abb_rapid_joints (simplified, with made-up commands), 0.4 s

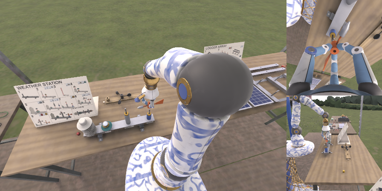R joints -16 2 -16 127 1 51 1, 386 0 209, 1 0 -100, 100 -3 1, 17, tips 0 -15 146, 14 8 146, -15 9 146. Torso joints 587. Base. Head -14 50. Camera 14 132 757, 62 -16 -77, -25 -97 0
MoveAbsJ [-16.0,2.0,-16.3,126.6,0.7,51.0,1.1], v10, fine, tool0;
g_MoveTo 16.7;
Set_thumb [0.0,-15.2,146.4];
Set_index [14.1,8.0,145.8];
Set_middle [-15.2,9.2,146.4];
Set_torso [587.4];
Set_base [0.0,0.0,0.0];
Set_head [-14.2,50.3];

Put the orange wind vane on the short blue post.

MoveAbsJ [-16.1,1.6,-16.2,127.0,0.5,51.5,1.3], v20, fine, tool0;
g_MoveTo 1.8;
Set_thumb [0.0,-5.2,141.4];
Set_index [1.0,3.1,138.8];
Set_middle [-2.2,-0.9,138.4];
Set_base [0.0,-0.1,0.0];
Set_head [-14.1,50.3];
